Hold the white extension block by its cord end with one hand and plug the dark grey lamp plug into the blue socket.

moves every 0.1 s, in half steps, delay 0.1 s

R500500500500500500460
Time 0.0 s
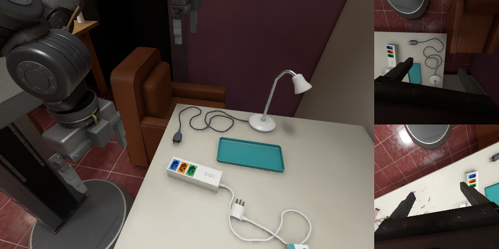C542 R455584313500600500542500591110e409476284 L498559425500600500541500591110e449480464

R500504506506504497460
R500508514513512490460
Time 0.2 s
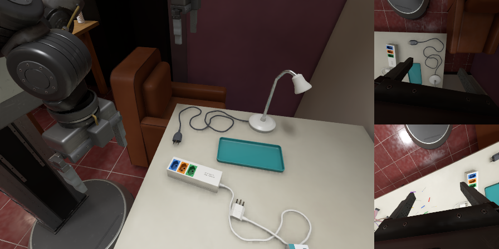C542 R455584313501600501542499591109e409476283 L498559425500600500541500591110e449480464

R500516523523522486500
R501520530533530482464
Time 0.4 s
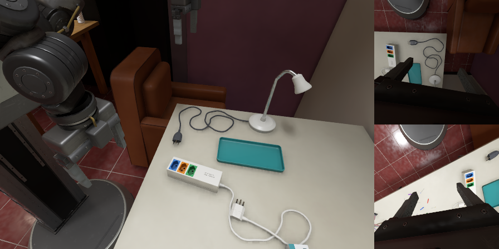C542 R455586316506600508548490587080e409478278 L498559425500600500541500591110e449480464

R500522534540534481500
R500522534541536482500
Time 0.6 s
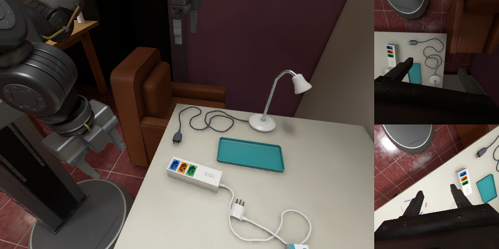C542 R455587318512598517555479581059e410479274 L498559425500600500541500591110e449480464

R501522533543534483500
R503522531544534485500
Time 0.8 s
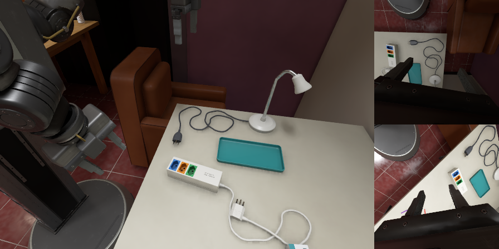C542 R455590322523592531564461566058e410486262 L498559425500600500541500591110e449480464

R501520530547532488500e508586408
R501520527548530489500e505600408
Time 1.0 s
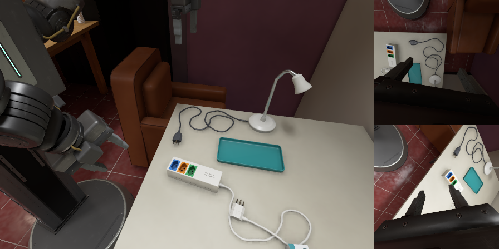C542 R455593326532585542569449551058e411494253 L498559425500600500541500591110e449480464

R501520524548528492500e501610412
R501518524550526493500e496616422
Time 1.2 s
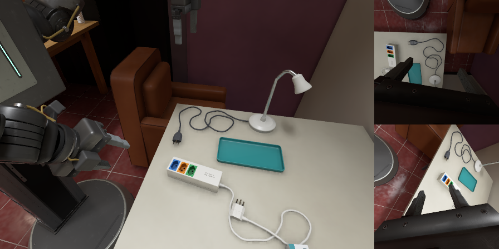C542 R456594328538578550571441538058e411499248 L498559425500600500541500591110e449480464

R503518523551524495500e489628424
R501518521552524496500e484638432
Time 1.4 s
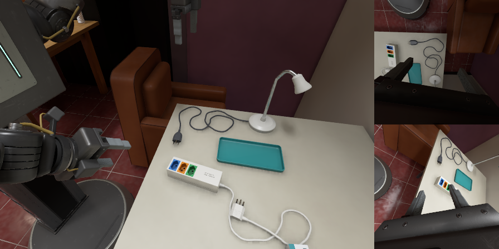C542 R456597331545565561573433516058e411517236 L498559425500600500541500591110e449480464

R500518517554522498500e474648439
R500516514554518498500
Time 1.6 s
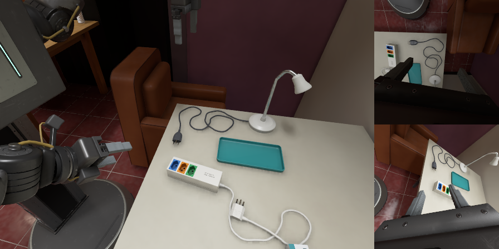C542 R456598333551552568573432498058e408532230 L498559425500600500541500591110e449480464

R501518513555514499500
R501516510557512501500
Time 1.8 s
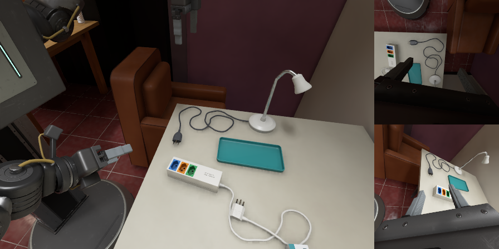C542 R456600334555539574572434481058e404547226 L498559425500600500541500591110e449480464

R501516510558510499500
R501514507558508499500e456628504
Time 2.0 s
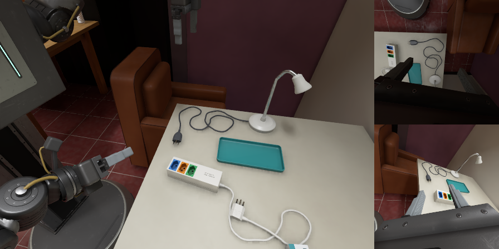C542 R456602335557528577572438469058e402554225 L498559425500600500541500591110e449480464

R500514506554506501500e465606512
R499512504545502500500
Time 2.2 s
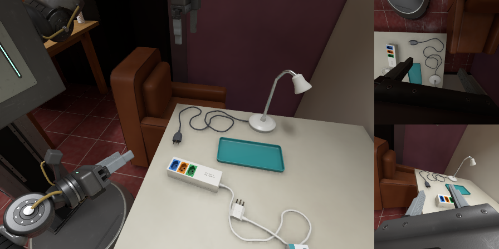C542 R456603335560512579571445455058e397567225 L498559425500600500541500591110e449480464

R499510504535500499500
R499506501527500499500
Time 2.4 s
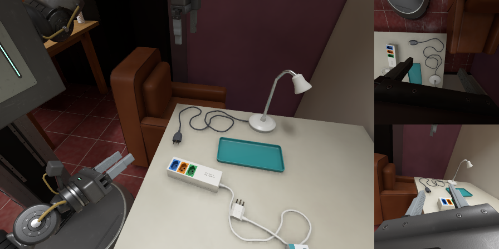C542 R456604335560501580571453447058e394576227 L498559425500600500541500591110e449480464

R499504501517500500500
R500502500
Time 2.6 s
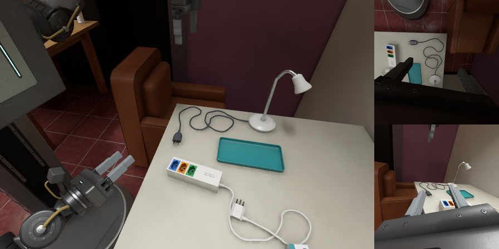C542 R456605336560493580571458443058e392583228 L498559425500600500541500591110e449480464

hold
hold
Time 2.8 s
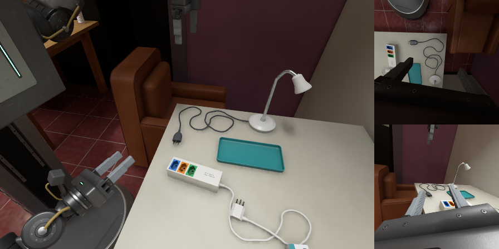C542 R456605336560493580571458443058e392583229 L498559425500600500541500591110e449480464

hold
L499500501
L499500504500502500500
L498500513499504499500
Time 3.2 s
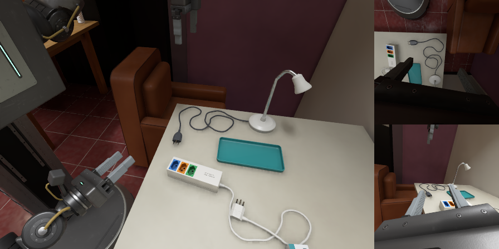C542 R456605336560493580571458443058e392583229 L498559426500600500542500591110e449480464

L498502524497506497500
L497504534496508499500
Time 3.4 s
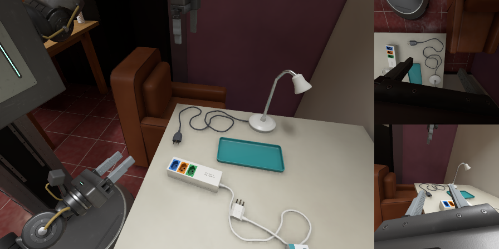C542 R456605336560493580571458443058e392583229 L497559428501600499544500590110e447481466

L495506541496512499500e478512532
L494510545494516497500e473514538
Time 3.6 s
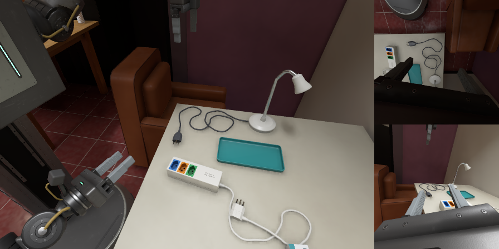C542 R456605336560493580571458443058e392583229 L497560432501600497547502588110e446482470

L491516551493520496500e470520546
L487522555492522497500e468530553
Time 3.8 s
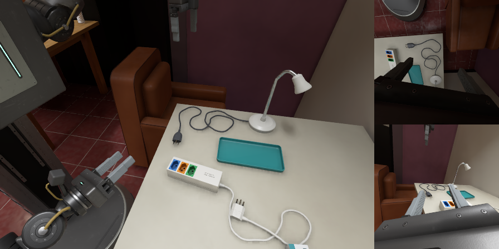C542 R456605336560493580571458443058e392583229 L496562437502600495553503585110e442484475

L485530556489526497500e468538556
L483538554489530497500e467546558
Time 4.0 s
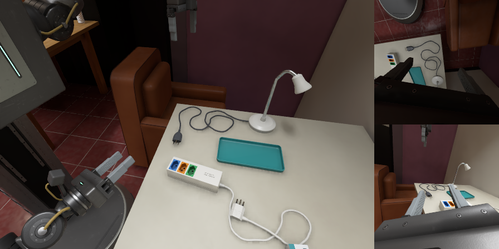C542 R456605336560493580571458443058e392583229 L495564441503600492558505581110e441486477

L480546548487534496500e468554556
L477556539486540494500
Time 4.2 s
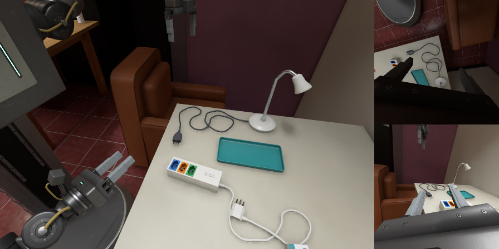C542 R456605336560493580571458443058e392583229 L493569448503599485570509571110e436493486

L477564528485544493500
L476574515483550491500
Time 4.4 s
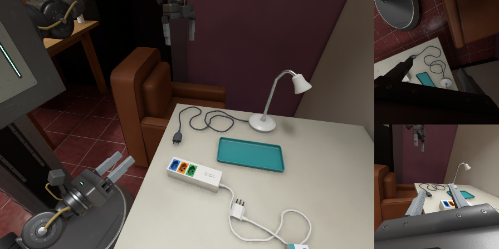C542 R456605336560493580571458443058e392583229 L490576451502598479580511559110e433501492

L477580500482556490500e488586542
L478584483480562488500e498594535
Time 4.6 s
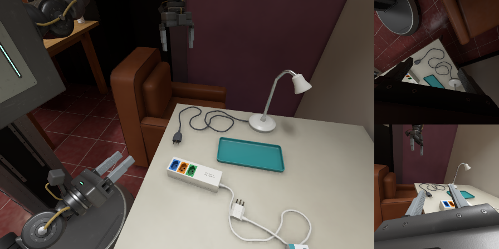C542 R456605336560493580571458443058e392583229 L488584452501596472590511541110e431510497

L481586463480566486500e508598526
L482584445479570484500e520598514
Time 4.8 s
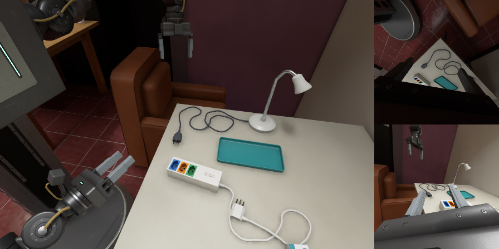C542 R456605336560493580571458443058e392583229 L487590450499594467596510525110e432515499

L482582428478576480500e528602506
L485576414476582476500e541598490
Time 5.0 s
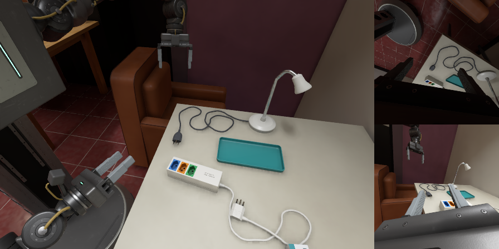C542 R456605336560493580571458443058e392583229 L484601442494591459600503492110e435530500

L490566401478586472500
L488558394479588470500e561578468
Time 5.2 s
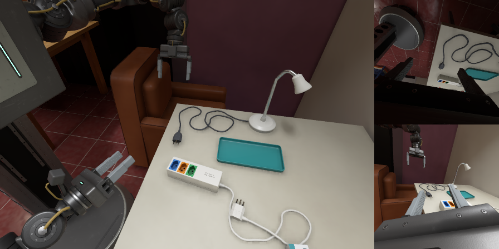C542 R456605336560493580571458443058e392583229 L483608432489588454592492463110e440540498

L487548387479590467500e568564458
L488536385481592463500e573550448
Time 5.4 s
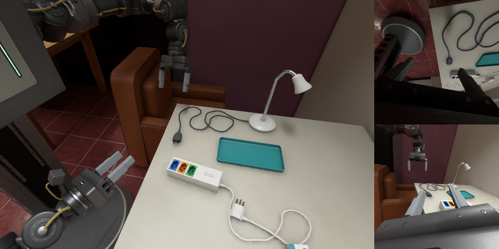C542 R456605336560493580571458443058e392583229 L482612423485586452580482443110e443544497

L488526391482592462500e574536441
L487518395483596460500e577522433
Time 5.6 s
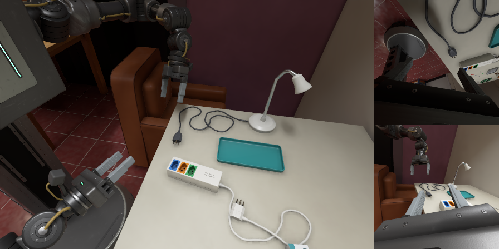C542 R456605336560493580571458443058e392583229 L480616409479585452547466419110e455551488

L488512402486596460500e578506426
L490506412489594460500e576490423
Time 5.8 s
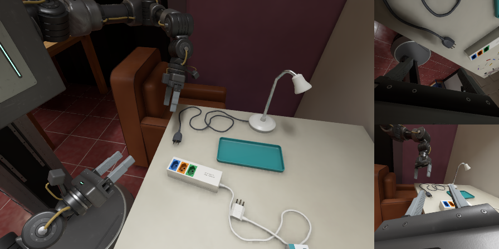C542 R456605336560493580571458443058e392583229 L480618401476586454520458411110e459552484

L492502426492592460500e570476423
L496498439495588460500e557470427
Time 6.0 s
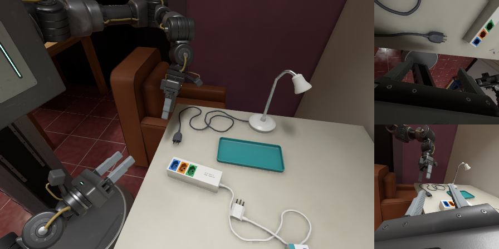C542 R456605336560493580571458443058e392584229 L478618391474588461476455414110e470550472

L499494450498586460500e552460427
L502492462500582463500e549448430
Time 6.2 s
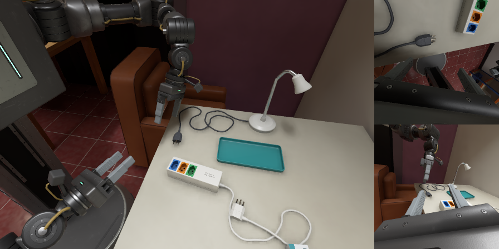C542 R456605336560493580571458443058e392583229 L478618385475591468444460427110e476546465

L507490473503576466500e537442435
L513488482506572469500e530442437
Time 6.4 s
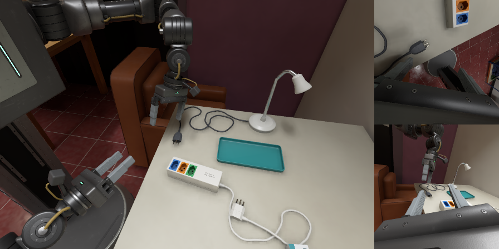C542 R456605336560493580571458443058e392583229 L479617382479595475422468446110e480540458

L517486489509566472500e525442442
L520484495509560475500e517442446
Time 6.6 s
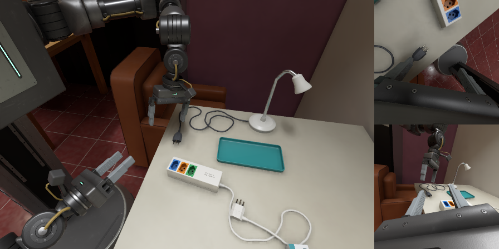C542 R456605336560493580571458443058e392583229 L481616381484597482409478466110e482534452

L520484500512554477500e513444453
L520482503512548480500e507446456
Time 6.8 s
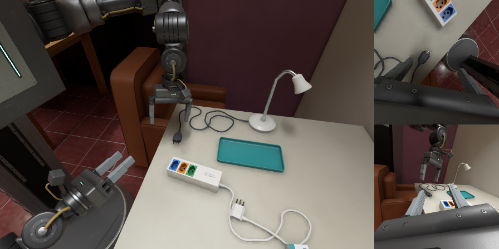C542 R456605336560493580571458443058e392583229 L483614381489599488402487484110e483528447

L518484504511540483500e505454465
L518484504509534486500e500456469
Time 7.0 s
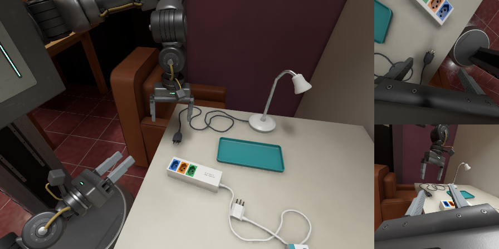C542 R456605336560493580571458443058e392584229 L485612381494600494400494498110e484523443

L515486507509528489500e500466477
L513490507507520490500e499474482
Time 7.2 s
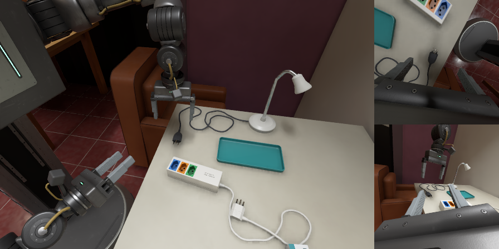C542 R456605336560493580571458443058e392583229 L486611382497600496400497507110e484521442

L507492504506514494500e499480487
L504496501
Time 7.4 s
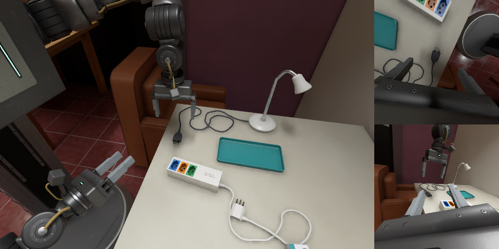C542 R456605336560493580571458443058e392583229 L487610383500600499401500514110e484518439

hold
hold
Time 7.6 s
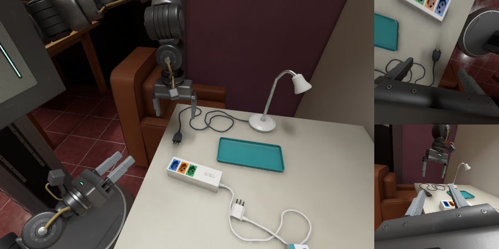C542 R456605336560493580571458443058e392583229 L488610382500600499401500515110e484517439

hold
L499514501500500500460
L499532501500500500460
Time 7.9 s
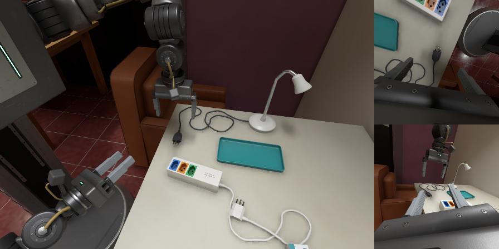C542 R456605336560493580571458443058e392583229 L488610383500600499401500515110e484518439

L499552501500500500460
L499564501500500500460
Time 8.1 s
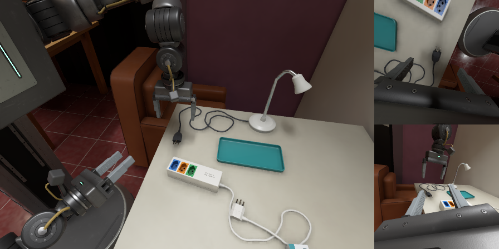C542 R456605336560493580571458443058e392583229 L487613383500600499401500515102e484519438

L499568501500500500471
L499568501
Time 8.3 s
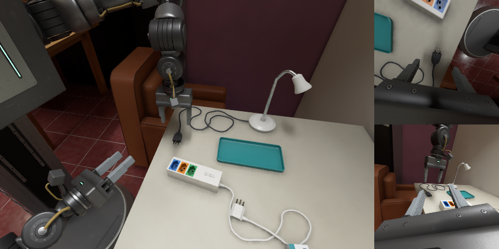C542 R456605336560493580571458443058e392583229 L487621383500600500401500515066e486526437

L499570501
L499568501
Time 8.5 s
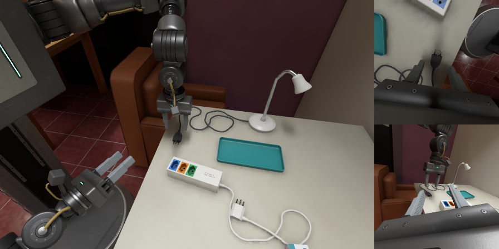C542 R456605336560493580571458443058e392583229 L487626383499600500401499515058e486528437

L499560501
L499548501e503530489
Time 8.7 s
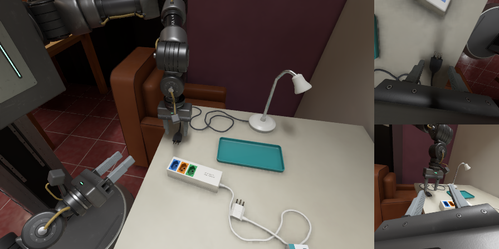C542 R456605336560493580571458443058e392583229 L487635383499600500401499515058e487535435

L499538501e503518492
L500526500e501516493
